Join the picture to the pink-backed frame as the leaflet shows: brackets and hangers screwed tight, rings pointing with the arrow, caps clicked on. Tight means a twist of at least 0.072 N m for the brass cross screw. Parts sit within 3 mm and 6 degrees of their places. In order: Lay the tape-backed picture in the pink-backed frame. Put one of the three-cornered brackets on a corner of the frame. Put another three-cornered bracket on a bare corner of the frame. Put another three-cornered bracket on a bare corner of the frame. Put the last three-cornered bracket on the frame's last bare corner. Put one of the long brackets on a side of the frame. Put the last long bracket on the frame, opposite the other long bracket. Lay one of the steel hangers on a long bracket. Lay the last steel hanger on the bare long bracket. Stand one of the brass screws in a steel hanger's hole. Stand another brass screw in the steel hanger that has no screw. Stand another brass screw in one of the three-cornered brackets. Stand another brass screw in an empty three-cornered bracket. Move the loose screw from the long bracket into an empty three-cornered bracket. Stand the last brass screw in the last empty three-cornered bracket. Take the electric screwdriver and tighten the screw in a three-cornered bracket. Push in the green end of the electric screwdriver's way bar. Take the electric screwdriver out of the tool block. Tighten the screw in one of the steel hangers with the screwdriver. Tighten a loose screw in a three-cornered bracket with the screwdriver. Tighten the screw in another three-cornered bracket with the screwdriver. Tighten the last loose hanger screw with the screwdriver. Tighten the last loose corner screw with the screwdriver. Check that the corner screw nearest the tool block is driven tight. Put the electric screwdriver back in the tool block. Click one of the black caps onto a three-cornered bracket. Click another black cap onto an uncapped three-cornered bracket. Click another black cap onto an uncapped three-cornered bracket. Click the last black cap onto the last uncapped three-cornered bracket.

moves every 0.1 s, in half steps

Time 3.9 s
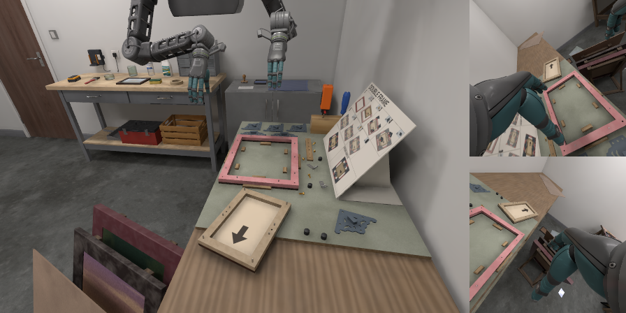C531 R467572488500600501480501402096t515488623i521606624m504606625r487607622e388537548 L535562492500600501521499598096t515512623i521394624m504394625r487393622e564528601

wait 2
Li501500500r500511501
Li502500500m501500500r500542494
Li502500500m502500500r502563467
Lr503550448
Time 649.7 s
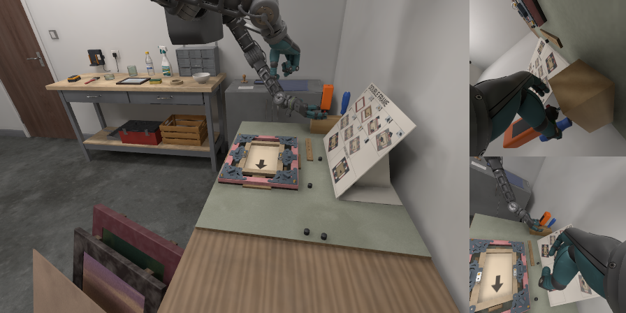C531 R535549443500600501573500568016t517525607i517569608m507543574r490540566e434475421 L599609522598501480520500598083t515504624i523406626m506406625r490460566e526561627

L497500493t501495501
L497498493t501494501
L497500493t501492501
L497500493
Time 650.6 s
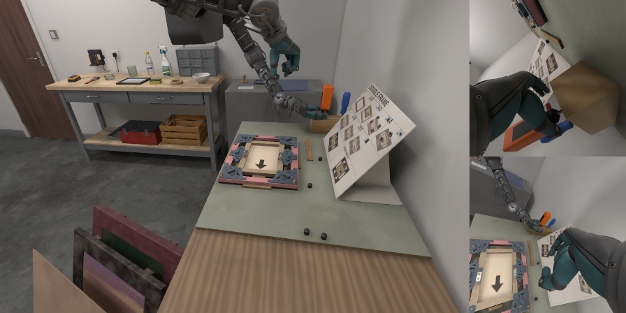C531 R535549443500600501573500568016t517525607i517569608m507543574r490540566e434475421 L598609520598501480520500598080t516500624i523406626m506406625r490460566e526561626

Rt501485515i501518516m498506526
Rt500473517i503529515m499531545
Rt500469510i504529506m496556541
Rt499479502i506517501m499547523
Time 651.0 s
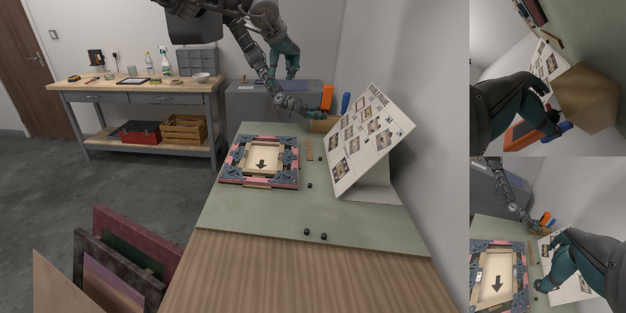C531 R535549443500600501573500568071t518499625i520599625m503572620r490540566e434475421 L598609520598501480520500598080t515501625i523406626m506406625r490460566e526561626

Rt498490499m503530505
Rt498495499i502502500m503515500
Lt500498500
hold
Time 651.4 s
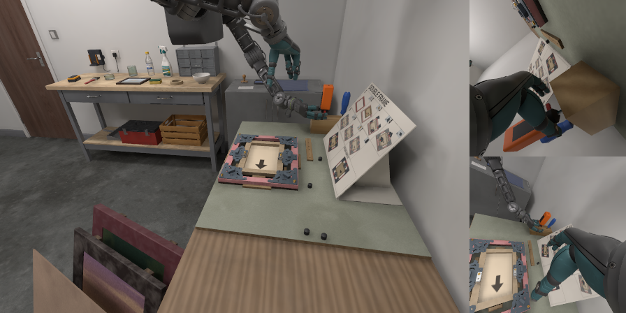C531 R535549443500600501573500568096t516488623i523606624m506605626r490540566e434475421 L598609520598501480520500598080t515501625i523406626m506406625r490460566e526561626

hold
R519506522500504500500t499513501i500492501m501492499 L500500507t499498500
R537512545500510500500t499517501i500488501m500488500 L496500517
R555518569500518500500t500515501i501487501m500488500 L486498524
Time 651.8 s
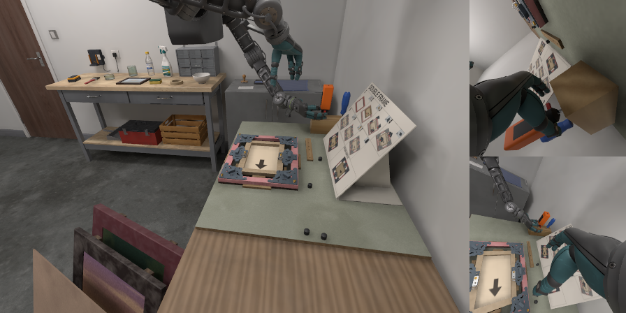C531 R538550447500600501575500566084t515499624i523598626m506599625r490540566e437477420 L598609522598501479521500598079t515499625i523406626m506406625r490460566e526561628

R563520579500524500500t500511500i501489500m500487500 L472496527t500501500
R568522585500528500500t500503500i500495500m500493500 L456490526
R570522586500532500500t500507500m500499500r500500499 L445480528
R570522586501532498500t500502500i500496500m500496500r500501500 L445462535
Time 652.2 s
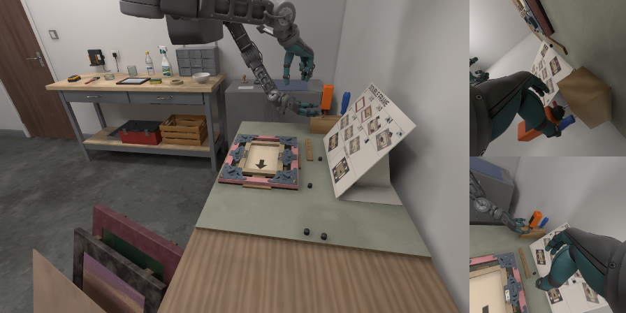C531 R552555464499600500586501550065t515508624i524588626m506589625r490540566e450493416 L590606527598501479521500598079t514500625i523406626m506406625r490460566e521562637

R571522584499532497500t500503500i500499500m500498500 L456450543
R573522585498532499500t500506500i500497500m500495500r500500498 L486446553499498504500
R573522585498532499500t500501500i500499500m500499500r500499500e607602534 L513448562502494511500
R571522584498532499500t500498500i500498500m500499500r500500501 L535454572504490519500
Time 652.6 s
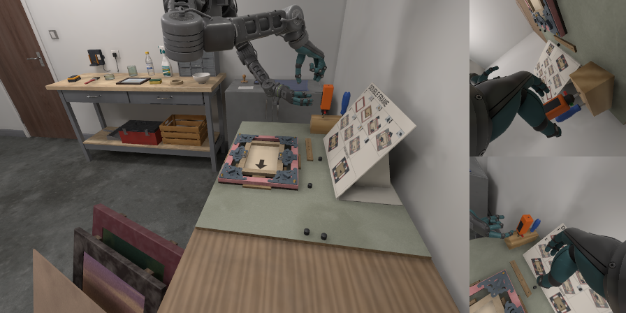C531 R567560481499600501595501530057t515513624i524585626m506585625r490540565e471516420 L586596538598505481519500598080t514500625i523406626m506406625r490460566e515560650

R571522584498532499500t500496500 L541462579504488529500e509460564
R570524586500532500500 L540462583504486534500e532440570
R570524586500532500500 L534458586502486536500e544422574
R568524585500532500500 L523460588503486538500
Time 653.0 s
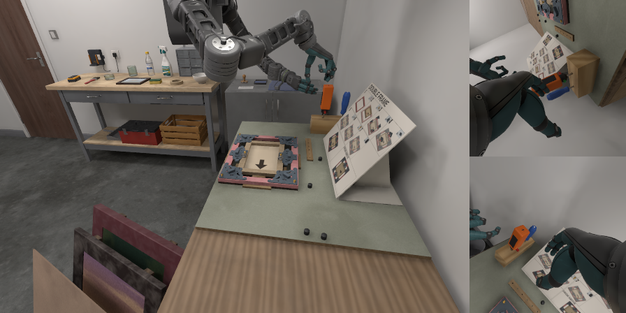C531 R581564499499600501600501507060t515510624i524584626m506585625r490541566e492531434 L593588555596527491510500600080t514500625i523406626m506406625r490460566e520549665

R568524585498532499500 L517462589503486538500
R570524586498530499500 L514460589501484537500
R568524582498528499500 L511458590500484539500
R558522571500522500500 L509458590499486540500
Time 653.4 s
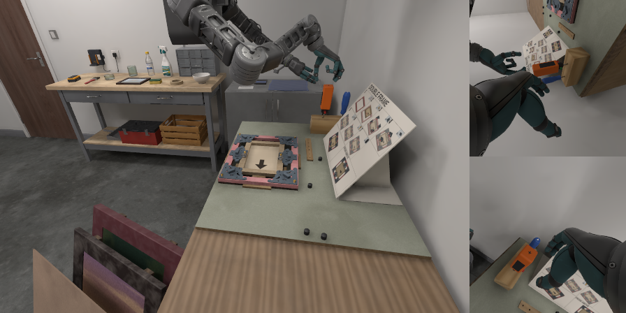C531 R595569517499600500599501485060t515510624i524584626m506585625r490541566e510539454 L596581574586552501499500600080t514500625i523406626m506406625r490460566e524529679

R546516558500514500500e547500566 L507456589497486539500
R526510532500508500500 L503456589496484538500
L501456588496484538500
L500458589496486538500
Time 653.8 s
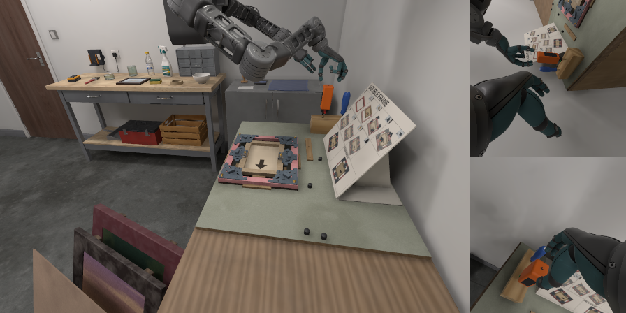C531 R602571525499600500598501478060t515510624i524584626m506585625r490541566e517539463 L596572593568573507489500599080t514500625i523406626m506406625r490460566e521510689

L497458590496486538500
R500500500 L493458589493484539500
L488456589491484538500
L487456588491484538500
